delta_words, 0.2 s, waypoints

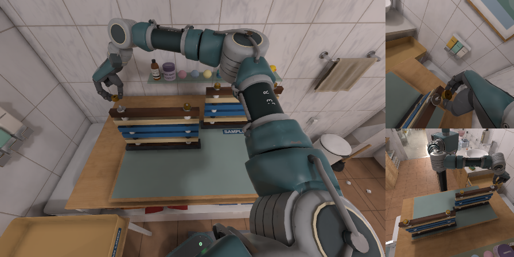R -287 335 439, -1 100 1, -99 0 -11, 18, tips 15 32 124, 24 65 125, 6 63 125, -10 43 56, -22 42 51. Base. Head -32 50. Camera 1519, 0 76 65, 100 0 0

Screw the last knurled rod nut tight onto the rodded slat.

R right 4 down 5 near 3 tipaway 0 close 15t502515495i499489497m500493497r500500500l500500500 B500500500
